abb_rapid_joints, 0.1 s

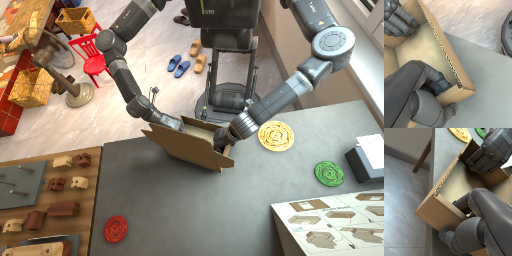R joints 71 40 -87 81 106 -52 -58, 491 -126 21, 0 0 -100, 5 100 0, 3, tips 15 39 123, 22 57 125, 4 57 124, -13 56 122, -28 55 109. L joints 88 28 -109 75 112 -53 -58, 509 108 26, 3 23 -97, 9 97 24, 5, tips 15 -37 122, 21 -56 123, 5 -58 123, -12 -58 120, -27 -61 109. Torso joints 272. Base. Camera 832 176 802, -41 -27 -87, -26 95 -17
T_ROB_R: MoveAbsJ [71.4,39.6,-87.2,81.5,106.1,-52.3,-57.8], vmax, fine, tool0;
T_ROB_R: g_MoveTo 2.9;
T_ROB_R: Set_thumb [15.5,38.8,123.3];
T_ROB_R: Set_index [21.8,56.9,125.1];
T_ROB_R: Set_middle [4.4,56.6,123.8];
T_ROB_R: Set_ring [-12.8,55.5,121.6];
T_ROB_R: Set_little [-27.7,54.7,109.4];
T_ROB_L: MoveAbsJ [87.6,27.5,-108.8,74.6,111.9,-53.4,-58.4], vmax, fine, tool0;
T_ROB_L: g_MoveTo 5.0;
T_ROB_L: Set_thumb [15.4,-36.7,122.3];
T_ROB_L: Set_index [21.0,-55.6,122.6];
T_ROB_L: Set_middle [4.9,-57.8,122.9];
T_ROB_L: Set_ring [-12.0,-58.4,120.1];
T_ROB_L: Set_little [-27.1,-60.6,109.0];
Set_torso [271.6];
Set_base [0.0,0.0,0.0];

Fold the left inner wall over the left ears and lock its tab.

T_ROB_R: MoveAbsJ [71.2,39.4,-87.1,81.4,106.3,-52.3,-58.1], vmax, fine, tool0;
T_ROB_R: g_MoveTo 0.0;
T_ROB_R: Set_thumb [15.9,74.4,104.0];
T_ROB_R: Set_index [19.2,32.9,113.1];
T_ROB_R: Set_middle [5.3,47.4,119.6];
T_ROB_R: Set_ring [-12.5,51.7,119.8];
T_ROB_R: Set_little [-27.4,54.1,109.2];
T_ROB_L: MoveAbsJ [84.5,30.1,-105.2,73.7,115.6,-53.3,-64.4], vmax, fine, tool0;
T_ROB_L: g_MoveTo 0.0;
T_ROB_L: Set_thumb [17.3,-57.5,113.9];
T_ROB_L: Set_index [20.4,-46.4,119.3];
T_ROB_L: Set_middle [4.9,-55.5,122.1];
T_ROB_L: Set_ring [-12.0,-57.7,119.7];
T_ROB_L: Set_little [-27.0,-60.5,109.0];
